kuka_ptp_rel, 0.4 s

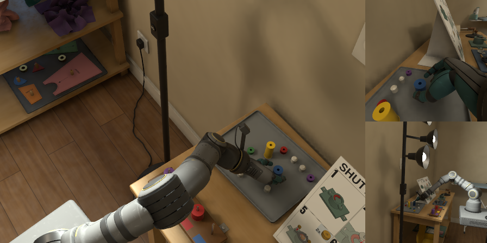R joints 28 55 41 93 67 -64 5, 638 -102 55, 74 -8 -67, -10 -99 0, 25, tips 13 13 104, 12 66 105, 6 37 62. Torso joints 467. Base. Camera 33 -413 1214, 37 43 -83, 76 -66 0

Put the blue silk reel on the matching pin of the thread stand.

PTP_REL {A1 -0.29, A2 0.56, A3 -0.27, A4 -0.63, A5 -0.17, A6 0.12, A7 0.00}
GRIP(15.4)
SET_thumb({thumb_x 0.1, thumb_y 6.1, thumb_z 0.0})
SET_index({index_x 0.0, index_y -6.7, index_z 0.0})
